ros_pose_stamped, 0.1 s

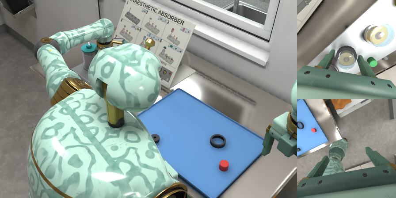R 331 -279 361, 0 0 -100, -5 -100 0, 110. L 381 637 66, 0 0 -100, -71 -71 0, 68. Base. Camera -208 -497 993, 44 61 -66, 81 -58 0
right_pose: {position: {x: 0.3308, y: -0.2792, z: 0.3614}, orientation: {x: 1.000, y: -0.024, z: 0.000, w: 0.001}}
right_gripper: {position: 0.1100}
left_pose: {position: {x: 0.3813, y: 0.6368, z: 0.0659}, orientation: {x: -0.924, y: 0.383, z: -0.001, w: 0.000}}
left_gripper: {position: 0.0683}
base: {forward: 0.0000, left: 0.0000, turn_left: 0.000}

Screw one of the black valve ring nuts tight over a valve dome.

right_pose: {position: {x: 0.3310, y: -0.2794, z: 0.3612}, orientation: {x: 1.000, y: -0.024, z: 0.000, w: 0.001}}
left_pose: {position: {x: 0.3817, y: 0.6369, z: 0.0654}, orientation: {x: -0.988, y: 0.156, z: -0.001, w: 0.000}}
